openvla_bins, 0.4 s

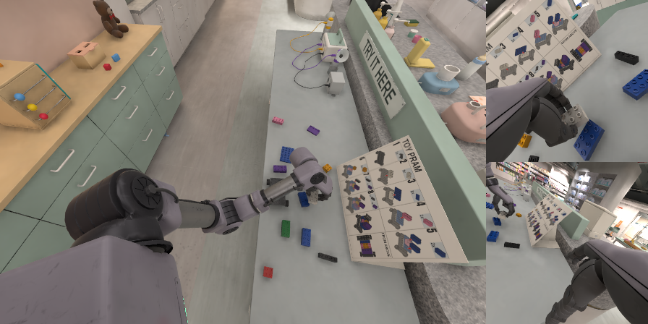R 345 529 348, 1 30 95, 76 -63 19, 96, tips 15 -12 123, 26 105 124, 5 106 125, -16 106 122, -40 102 103. L 298 139 743, 0 54 84, -95 -27 17, 26, tips 15 -26 124, 22 -67 125, 5 -67 125, -12 -41 58, -27 -38 53. Base. Head 68 57. Camera 770, 0 -54 -84

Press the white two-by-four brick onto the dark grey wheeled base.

128 128 128 128 128 128 255 128 128 128 128 128 128 128 128 128 128 128 128 128 128 128 58 112 135 128 110 100 29 128 128 128 128 128 128 128 128 128 128 127 127 128 127 127 128 128 128 128 128
